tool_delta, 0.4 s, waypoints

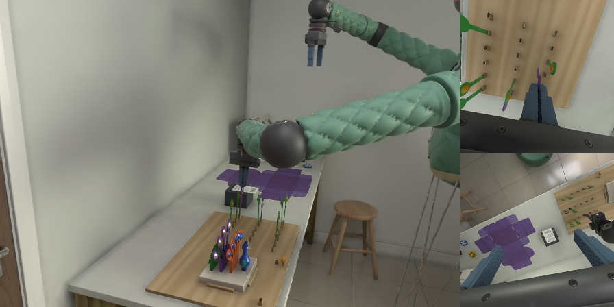R 343 24 1500, 0 100 0, -49 0 -87, 110. L 63 478 1310, -5 99 -9, -95 -2 31, 2. Camera 688, 1 26 96, 100 -3 0

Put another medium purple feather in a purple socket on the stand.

R500501500500500500500 L657469501502540501498
